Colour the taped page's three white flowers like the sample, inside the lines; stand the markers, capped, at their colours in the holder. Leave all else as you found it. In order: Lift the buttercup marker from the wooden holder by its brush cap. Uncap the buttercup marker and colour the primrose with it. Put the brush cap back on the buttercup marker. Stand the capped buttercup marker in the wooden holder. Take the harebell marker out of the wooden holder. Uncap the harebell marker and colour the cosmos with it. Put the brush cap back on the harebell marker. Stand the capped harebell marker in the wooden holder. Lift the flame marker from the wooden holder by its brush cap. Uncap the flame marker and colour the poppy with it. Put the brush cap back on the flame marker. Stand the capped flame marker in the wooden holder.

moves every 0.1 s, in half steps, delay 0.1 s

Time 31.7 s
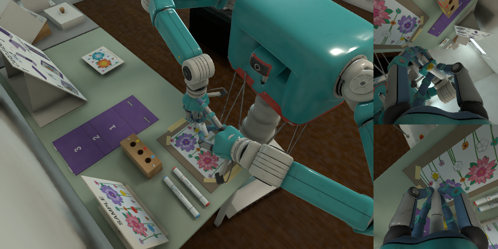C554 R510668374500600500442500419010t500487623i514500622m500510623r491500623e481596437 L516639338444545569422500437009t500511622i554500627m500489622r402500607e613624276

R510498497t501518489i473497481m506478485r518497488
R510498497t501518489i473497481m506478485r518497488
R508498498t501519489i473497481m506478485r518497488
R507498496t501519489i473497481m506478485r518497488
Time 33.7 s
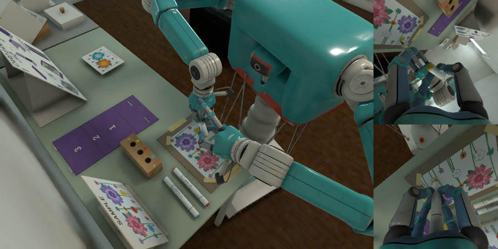C554 R515668375500600499442499419010t500487623i515500622m500510623r491500623e481595436 L516639338444545569422500437009t500511622i554500627m500489622r402500607e613624276

R501498508t502523484i467498474m505471478r525497482
R501498508t502525483i465498471m505470476r527497480
R498498507t502524483i466498472m505471476r526497480
R496498506t502517490i475497484m506478486r518497489
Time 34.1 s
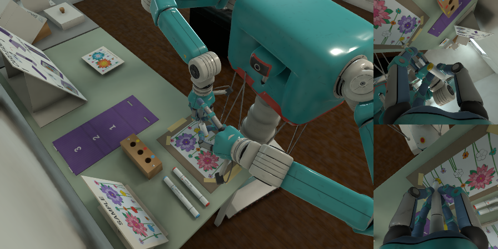C554 R515668377500600499442500419009t500487623i514500622m500510623r491500623e480595437 L516639338444545569422500437009t500511622i554500627m500489622r402500607e613624276

R495498504t502517490i476497484m506479485r517497489
R494500500t502518489i472497481m506479486r517497489
R493498498t502519488i472497480m506478485r518497488
R494498500t502520487i470497478m506476483r520497487
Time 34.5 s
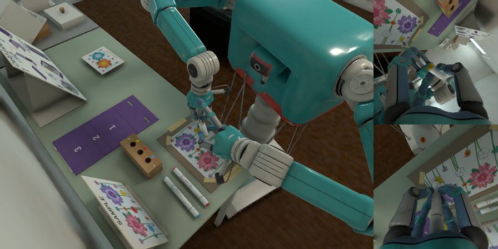C554 R513668377500600500442500419010t500487623i515500622m500510623r491500623e480595438 L516639338444545569422500437009t500511622i554500627m500489622r402500607e613624276

R494498502t502521486i469497477m506475482r522497485
R494498502t502519489i472497481m506479486r518497489
R494498500t502519489i472497481m506479486r518497489
R495498497t502519488i472497480m506479485r518497488
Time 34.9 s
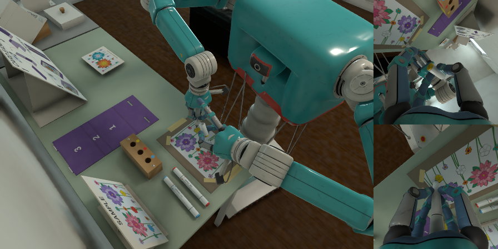C554 R512668377500600500442500419010t500487623i515500622m500510623r491500623e480595439 L516639338444545569422500437009t500511622i554500627m500489622r402500607e613624276

R498498494t502519488i472497480m506479485r518497488
R500498494t502519488i472497480m506479485r518497488
R502498493t502520488i472497480m506478485r519497488
R500498494t502519488i472497480m506479485r518497488
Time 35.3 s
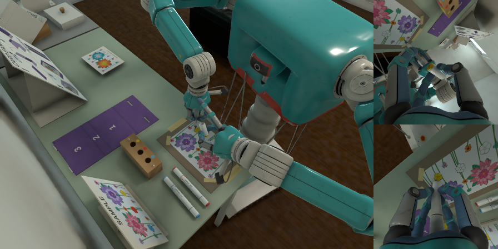C554 R511668376500600500442500419010t500487623i514500622m500510623r491500623e480596438 L516639338444545569422500437009t500511622i554500627m500489622r402500607e613624276

R498498494t502519488i472497480m506479485r518497488
R498498494t502519488i472497480m506479485r518497488
R500498494t502519488i472497480m506479486r518497489
R503498495t502519488i472497480m506479486r518497489
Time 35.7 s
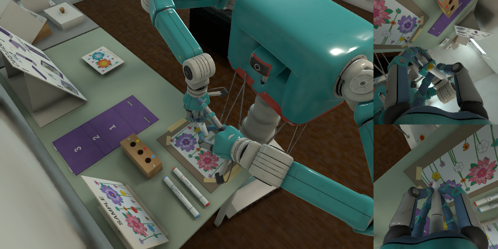C554 R511668374500600500442500419010t500487623i514500622m500510623r491500623e480596437 L516639338444545569422500437009t500511622i554500627m500489622r402500607e613624276

R505498496t502519488i472497480m506479486r518497489
Rt502519488i472497480m506479486r518497489
Rt502519488i472497480m506479486r518497489
Rt502519488i472497480m506479486r518497489
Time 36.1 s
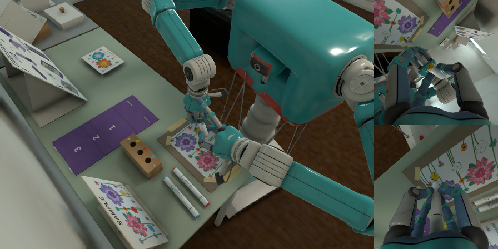C554 R511668374500600500442500419010t500487623i514500622m500510623r491500623e481596436 L516639338444545569422500437009t500511622i554500627m500489622r402500607e613624276

Rt502519488i472497480m506479486r518496489
R501494502t502519488i472497480m506479486r518496488
R500488500t502519488i472497480m506479486r518496488
R503478501t502519488i472497480m506479486r518496489
R506468504t502519488i472497480m506479486r518496489
R508464506t502519488i472497480m506479486r518496489
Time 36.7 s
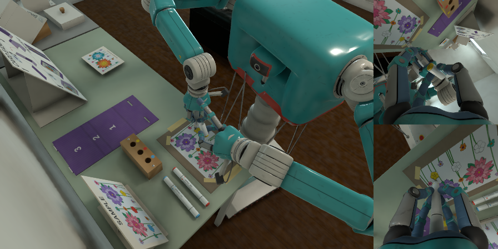C554 R511665374500600500442500419010t500487623i514500622m500510623r491500623e481594437 L516639338444545569422500437009t500511622i554500627m500489622r402500607e613624276

R506472506t502519488i472497480m506479486r518496489
R504482505t502519488i472497480m506479486r518496489
R503490503t502519488i472497480m506479486r518496489
Rt502519488i472497480m506479486r518496489
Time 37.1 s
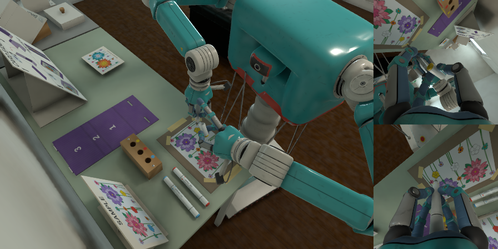C554 R512661375500600500442500419010t500487623i514500622m500510623r491500623e481592438 L516639338444545569422500437009t500511622i554500627m500489622r402500607e613624276

Rt502519488i472497480m506479486r518496489
Rt502519488i472497480m506479486r518496489
Rt502519488i472497480m506479486r518496489
R502500499t502519488i472497480m506479486r518496489
R503504497t502519488i472497480m506479486r518496489
R504510494t502519488i472497480m506479486r518496488
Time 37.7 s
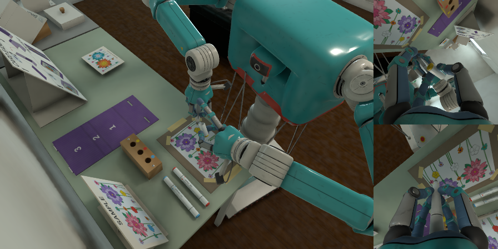C554 R513661375500600500442500419010t500487623i514500622m500510623r491500623e481592438 L516639338444545569422500437009t500511622i554500627m500489622r402500607e613624276

R504514494t502519488i472497480m506479486r518496488
R506516492t502519488i472497480m506479486r518496489
R506518492t502519488i472497480m507479486r518496489
R504518494t502519488i472497480m507479486r518496489
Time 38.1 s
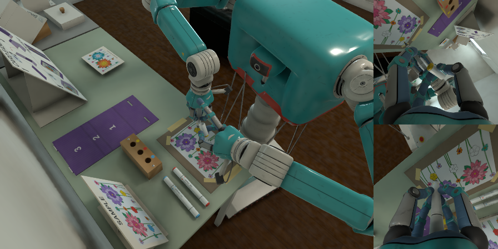C554 R513665373500600500442500419010t500487623i514500622m500510623r491500623e482595435 L516639338444545569422500437009t500511622i554500627m500489622r402500607e613624276

R501516497t502519488i472497480m507479487r518496489
R500510500t502519488i472497480m507479487r518496489
R503504501t502519488i472497480m507479486r518496489
Rt502519488i472497480m507479486r518496489
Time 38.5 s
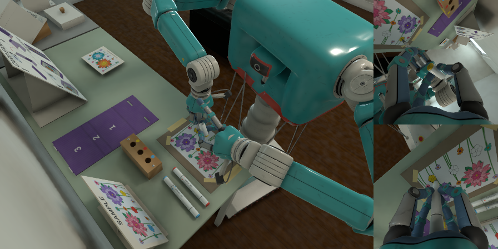C554 R514668372500600500442500419010t500487623i514500622m500510623r491500623e482597435 L516639338444545569422500437009t500511622i554500627m500489622r402500607e613624276

Rt502519488i472497480m507479486r518496489
Rt502519488i472497480m507479486r518496489
Rt502519488i472497480m507479486r518496489
R500498500t502519488i472497480m507479486r518496489
R500500500t502519488i472497480m507479486r518496489
Rt502519488i472497480m507479486r518496489
R503502501t502520487i471497479m507478485r519496488
Rt502522485i469497476m506475482r522496485
R501500502t502524483i466497473m506472479r525497482
R501498502t502525482i465497471m506471477r527497480
R503498501t502524483i466497472m506471477r526497480
R505498503t502523484i468497475m506471477r526497480
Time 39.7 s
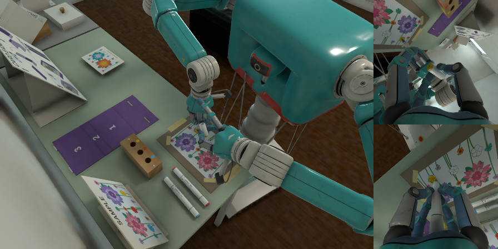C554 R514668372500600500442500419009t500487623i514500622m500510623r491500623e482597435 L516639338444545569422500437009t500511622i554500627m500489622r402500607e613624276

R506500504t502523483i468497475m506471477r526497480
R504498505t502523484i468497475m506472478r525497481
R504498507t502522486i469497477m506473480r524497483
R506498504t502523484i468497475m506472478r525497481
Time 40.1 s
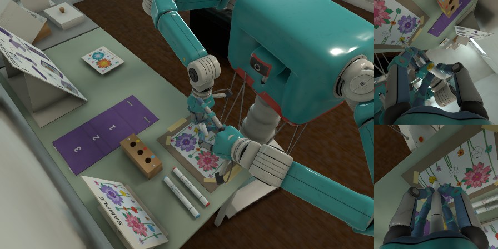C554 R514668373500600500442500419009t500487623i514500622m500510623r491500622e481597435 L516639338444545569422500437009t500511622i554500627m500489622r402500607e613624276

R508498504t502517489i474497483m507480486r517496489
R509498501t502518489i474497483m507480487r517496489
R508498504t502519488i472497480m507480487r517496489
R506498504t502519488i472497480m507479486r517496489
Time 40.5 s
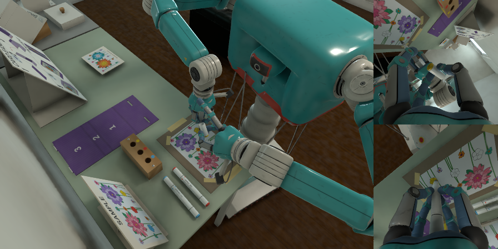C554 R516668374500600500442500419010t500487623i514500622m500510623r491500623e482596435 L516639338444545569422500437009t500511622i554500627m500489622r402500607e613624276

R502498506t502519488i472497480m507479486r517496489
R500498506t502519488i472497480m507479486r518496489
R498500507t502519488i472497480m507479486r518496489
R497498505t502519488i472497480m507479486r517496489
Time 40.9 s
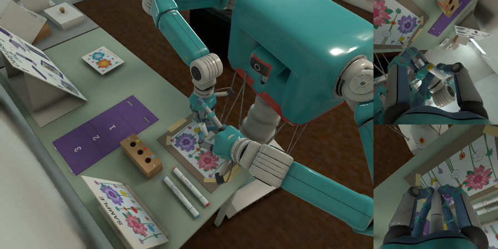C554 R516668375500600500442500419010t500487623i514500622m500510623r491500623e481596436 L516639338444545569422500437009t500511622i554500627m500489622r402500607e613624276

R498498507t502520488i471497479m507479486r518496488
R500500506t502521487i470497478m507477485r520496487
R502498508t502519488i472497480m507479486r517496489
R502498508t502520488i471497479m507479486r518496488
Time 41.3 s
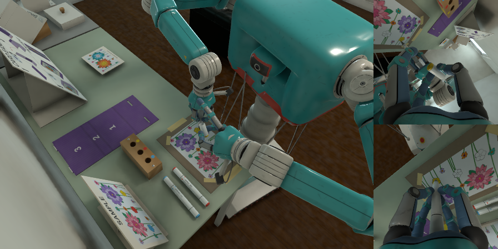C554 R515668376500600499442500419010t500487623i514500622m500510623r491500623e481596437 L516639338444545569422500437009t500511622i554500627m500489622r402500607e613624276

R500498506t502521487i470497478m507477485r520496487
R497498505t502519488i472497480m507479486r517496489
R495498504t502519488i472497480m507479486r517496489
Rt502519488i472497480m507479487r517496489
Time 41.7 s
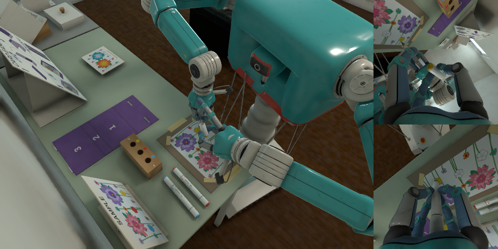C554 R515668377500600500442500419010t500487623i514500622m500510623r491500623e480596438 L516639338444545569422500437009t500511622i554500627m500489622r402500607e613624276

R499498503t502519488i472497480m507479487r517496489
Rt502519488i472497480m507479487r517496489
Rt502519488i472497480m507479486r517496489
Rt502519488i472497480m507479486r517496489
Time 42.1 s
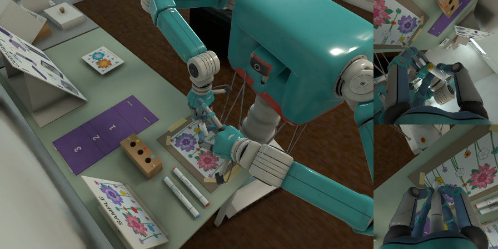C554 R514668377500600500442500419010t500487623i514500622m500510623r491500623e480596438 L516639338444545569422500437009t500511622i554500627m500489622r402500607e613624276

Rt502519488i472497480m507479486r517496489
Rt502519488i472497480m507479486r517496489
R501496502t502519488i472497480m507479486r517496489
R502492499t502519488i472497480m507479486r517496489
R502486499t502519488i472497480m507479486r517496489
R499478496t502519488i472497480m507479486r517496489
R496472495t502519488i472497480m507479486r517496489
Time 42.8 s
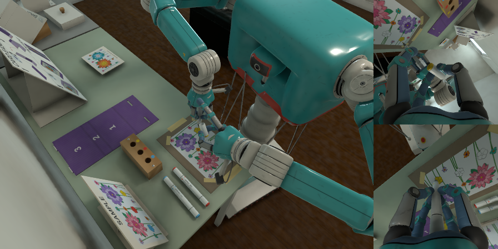C554 R514666377500600500442500419010t500487623i514500622m500510623r491500623e480595438 L516639338444545569422500437009t500511622i554500627m500489622r402500607e613624276

R495470491t502519488i472497480m507479486r517496489
R495474491t502519488i472497480m507479486r517496489
R496482493t502519488i472497480m507479486r517496489
R497488497t502519488i472497480m507479486r517496489
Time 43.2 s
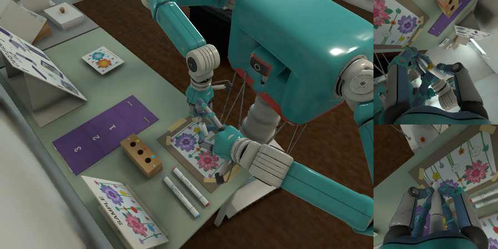C554 R513661375500600500442500419010t500487623i514500622m500510623r491500623e481593438 L516639338444545569422500437009t500511622i554500627m500489622r402500607e613624276

Rt502519488i472497480m507479486r517496489
Rt502519488i472497480m507479486r517496489
Rt502519488i472497480m507479486r517496489
Rt502519488i472497480m507479486r517496489
R502494499t502519488i472497480m507479486r517496489
R499482498498498501500t502519488i472497480m507479486r517496489
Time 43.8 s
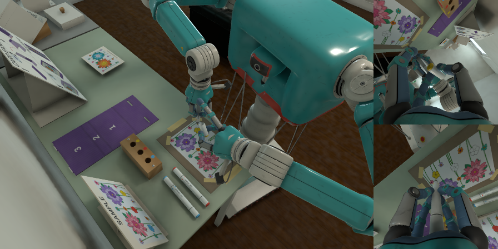C554 R513660375500600500442500419010t500487623i514500622m500510623r491500623e481593438 L516639338444545569422500437009t500511622i554500627m500489622r402500607e613624276

R496464495495494497500t502519488i472497480m507479486r517496489
R491440486487488492500t502519488i472497480m507479486r517496489
R484420476479480488500t502519488i472496480m507479486r517496489
R478406469474474483500t502519488i472496480m507479486r517496489
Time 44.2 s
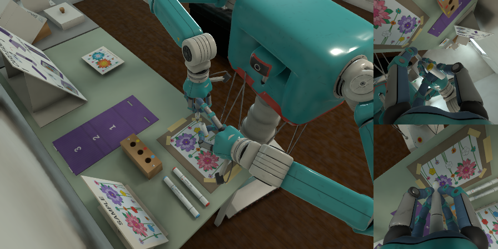C554 R510646371508599489451494413010t500487623i514500622m500510623r491500623e479590443 L516639338444545569422500437009t500511622i554500627m500489622r402500607e613624276

R474402466469470483500t502519488i472496480m507479486r517496489e490490533
R474400464467470483500t502519488i472496480m507479486r517496489
R474400464466470486500t502519488i472496480m507479486r517496489
R476402466464470486500t502519488i472496480m507479486r517496489
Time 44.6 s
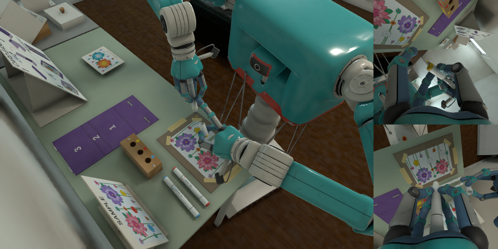C554 R505627363523593471468479408010t500487623i514500622m500510623r491500623e477589448 L516639338444545569422500437009t500511622i554500627m500489622r402500607e613624276

R478412465465472488500t502519488i472496480m507479486r517496489
R490444461470478493500t502519488i472496480m507479486r517496489
R501476464479484494500t502519488i472496480m507479486r517496489
R508502474489492497500t502519488i472496480m507479486r517496489
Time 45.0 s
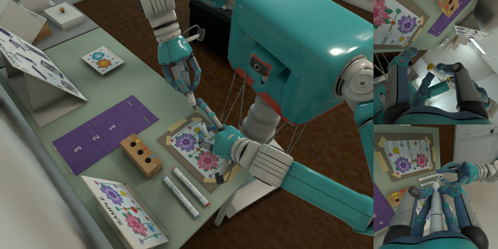C554 R503615355536583457482461410010t500487623i514500622m500510623r491500623e477592446 L516639338444545569422500437009t500511622i554500627m500489622r402500607e613624276

R508510487496498499500t502519488i472496480m507479486r517496489
R507508496t502519488i472496480m507479486r517496489
Rt502519488i472496480m507479486r517496489
Rt502519488i472496480m507479486r517496489
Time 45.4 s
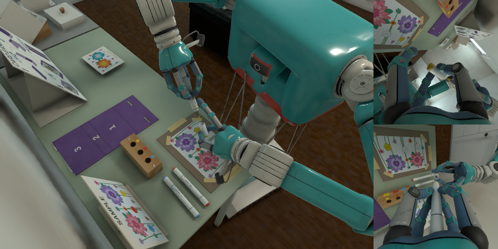C554 R504617353536582456482460410010t500487623i514500622m500510623r491500623e477593445 L516639338444545569422500437009t500511622i554500627m500489622r402500607e613624276

Rt502519488i472496480m507479486r517496489
R503498501t502519488i472496480m507479486r517496489
R505504496t502519488i472496480m507479486r517496489
R508510493t502519488i472496480m507479486r517496489
R511516490t502519488i472496480m507479486r517496489
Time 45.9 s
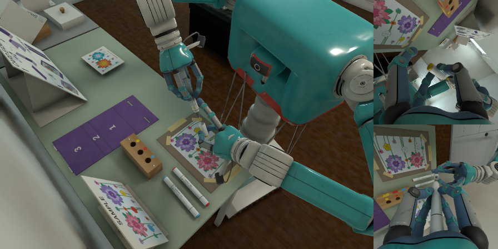C554 R505619352536582456482460410010t500487623i514500622m500510623r491500623e477594444 L516639338444545569422500437009t500511622i554500627m500489622r402500607e613624276

R513518489t502519488i472496480m507479486r517496489e502506493
R513520489t502519488i472496480m507479486r517496489e502506493
R511518490t502519488i472496480m507479486r517496489e502506493
R510516491t502519488i472496480m507479486r517496489
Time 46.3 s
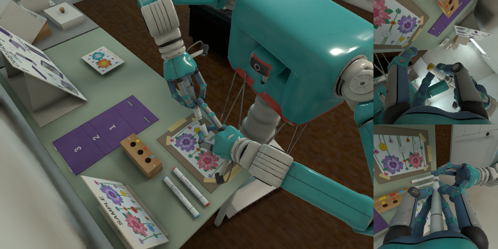C554 R507623349536582456482460410010t500487623i514500622m500510623r491500623e478595443 L516639338444545569422500437009t500511622i554500627m500489622r402500607e613624276

R508514491t502519488i472496480m507479486r517496489
R508512493t502519488i472496480m507479486r517496489
R507508496t502519488i472496480m507479486r517496489
Rt502519488i472496480m507479486r517496489
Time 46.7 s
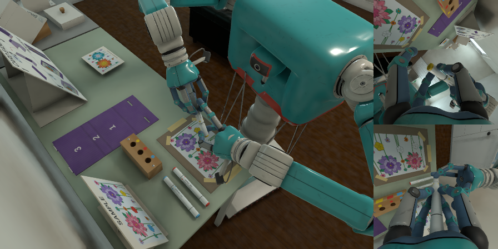C554 R508626348536582456482460410010t500487623i514500622m500510623r491500623e478597441 L516639338444545569422500437009t500511622i554500627m500489622r402500607e613624276

R503500501t502519488i472496480m507479486r517496489
Rt502519488i472496480m507479486r517496489
Rt502519488i472496480m507479486r517496489
Rt502519488i472496480m507479486r517496489 Li496500499
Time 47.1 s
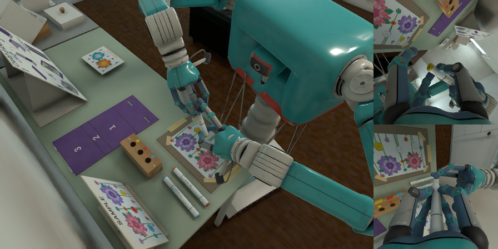C554 R508626348536582456482459410010t500487623i514500622m500510623r491500623e478597441 L516639338444545569422500437009t500511622i553500626m500489622r402500607e613624276

Rt502519488i472496480m507479486r517496489 Li485500500
Rt502519488i472496480m507479486r517496489 Li487500501
Rt502519488i472496480m507479486r517496489 Li490500501
Rt502519488i472496480m507479486r517496489 Li490500501
Rt502519488i472496480m507479486r517496489 Li490500500
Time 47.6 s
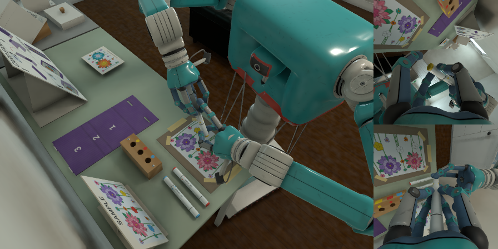C554 R508626348536582456482459410010t500487623i514500622m500510623r491500623e478597441 L516639338444545569422500437009t500511622i540500627m500489622r402500607e613624276

Rt502519488i472496480m507479486r517496489 Li489500500
Rt502519488i472496480m507479486r517496489 Li489500499
Rt502519488i472496480m507479486r517496489
Rt502519488i472496480m507479486r517496489
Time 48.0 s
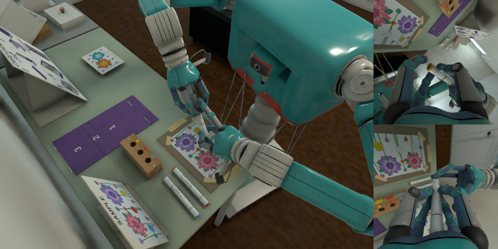C554 R508626348536582456482459410010t500487623i514500622m500510623r491500623e478597441 L516639338444545569422500437009t500511622i528500627m500489622r402500607e613624276

Rt502519488i472496480m507479486r517496489
Rt502519488i472496480m507479486r517496489
Rt502519488i472496480m507479486r517496489
R502498499t502519488i472496480m507479486r517496489
R505504496t502519488i472496480m507479486r517496489
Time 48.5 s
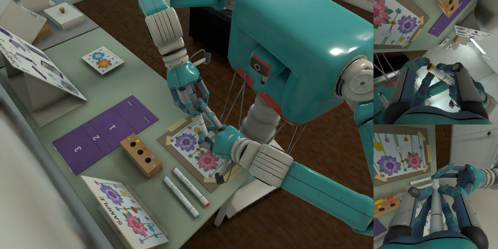C554 R508626348536582456482460410010t500487623i514500622m500510623r491500623e478597441 L516639338444545569422500437009t500511622i525500627m500489622r402500607e613624276

R508510493t502519488i472496480m507479486r517496489
R508514493t502521487i470496478m507477484r520496487
R510516493t502523485i467497475m507474481r523496484
R512518492t502525482i465497471m506471477r526496481
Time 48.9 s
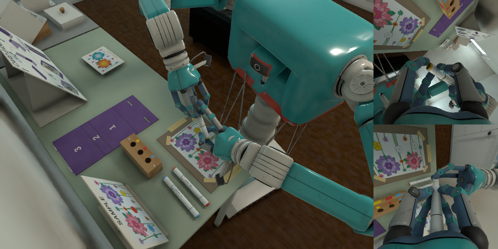C554 R509628347536582456482459410009t500487623i514500622m500510623r491500623e479598440 L516640338444546569422501437009t500511622i525500627m500489622r402500607e613624276

R513522489t502525483i466497473m506471478r526496481
R513524489t502523484i468496476m506471478r526496481
R513526489i469500477m500469475r530500475
R513524489
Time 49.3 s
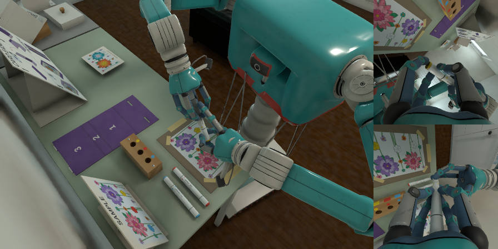C554 R510630345536582456482460410009t500487623i514500622m500509622r491500622e479599439 L517641337445547569422501437009t500511622i532500628m500489622r402500607e614624276

R512518492
hold
R511512496
R507502502
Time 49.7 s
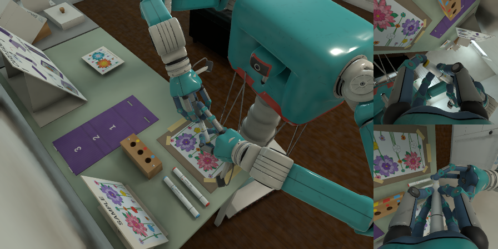C554 R510630345536582456482460410009t500487623i514500622m500509622r491500622e479599439 L517641337445547569422501437009t500511622i533500628m500489622r402500607e614624276

R502492506
R499486509
R497482509
R497482509
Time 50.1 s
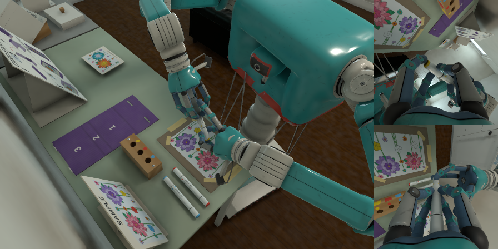C554 R509628347536582456482460410009t500487623i515500622m500510622r491500622e479598440 L516639338444546569422500437009t500511622i531500628m500489622r402500607e613624276

R497482509t500521487i471500480m500472478r527500479 Li494500499
R498488507t500523485i469500477m500469475r530500476
Rt500520487i472500481m500473479r526500480
Rt500517490i476500485m500477484r522500485
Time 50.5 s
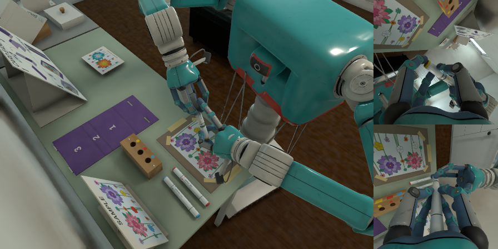C554 R508626348536582456482459410010t500487623i515500623m500510623r491500622e478597441 L516639338444545569422500437009t500511622i530500628m500489622r402500607e613624276

hold
R503498501r522500484
R506504498
R507510496
R508512493t500518489i475500484m500476483r523500483
R508512493t500520487i472500481m500473480r526500480
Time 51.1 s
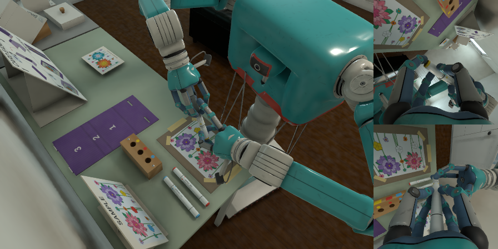C554 R509628347536582456482460410010t500487623i515500623m500510623r491500622e478598440 L516639338444546569422500437009t500511622i531500628m500489622r402500607e613624276

R510514493t500522485i470500478m500470476r529500476
R510516493t500524484i468500476m500469474r530500474
R512518492r530500475e503506491
R513520489e504502492
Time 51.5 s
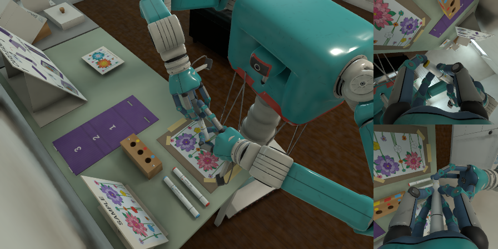C554 R509630346536582456482459410009t500487623i515500623m500509622r492500622e479599439 L517641338445547569422501437009t500511622i532500628m500489622r402500607e613624276

R515522489e505510488
R515524489e505512488
R516522491e503512491
R514518491
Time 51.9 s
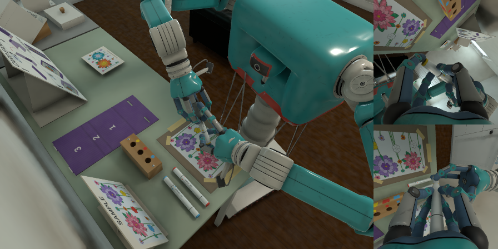C554 R510632344536582456482460410009t500487623i515500623m500509622r492500622e479599438 L517642337445547569422501437009t500511622i536500628m500489622r402500607e614624276

hold
R511510494
R507500502
R501490508
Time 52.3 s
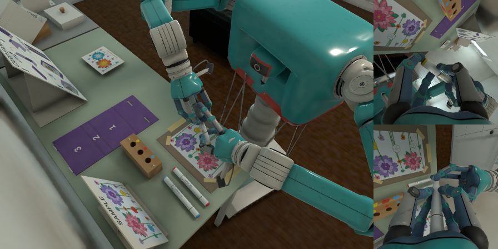C554 R510631345536582456482460410009t500487623i515500623m500509622r492500622e479599438 L517641337445547569422501437009t500511622i536500628m500489622r402500607e614624276

R497482511
R496476514
R494476513
R495478510
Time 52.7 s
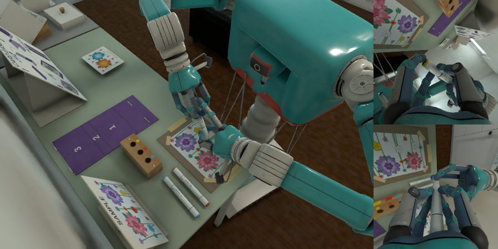C554 R508627347536582456482460410009t500487623i515500623m500509622r492500622e478598440 L516639339444545569422500437009t500511622i534500628m500489622r402500607e613624276

R496484508
hold
hold
R503498501
hold
hold
R503498501
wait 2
R506506498
